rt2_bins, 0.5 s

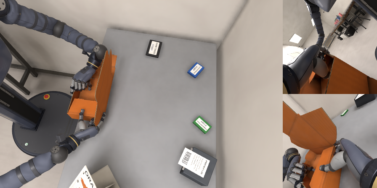R 509 -47 871, -16 96 -25, 98 13 -11, 55, tips 24 0 125, 15 97 125, 6 44 73, -10 41 65, -21 39 58. L 408 61 844, 0 -60 -80, 54 67 -50, 60, tips 16 6 123, 15 -95 126, 6 -43 74, -10 -40 67, -21 -39 60. Base. Camera 762 -294 1732, -5 41 -91, 98 18 2

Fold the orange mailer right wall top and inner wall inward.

0 128 128 128 128 128 128 115 128 128 128 128 128 128 128 128 128 128 128 128 128 128 128 130 127 147 121 129 143 81 126 131 129 128 127 128 128 128 128 128 128 128 128 128 128 128 128 128
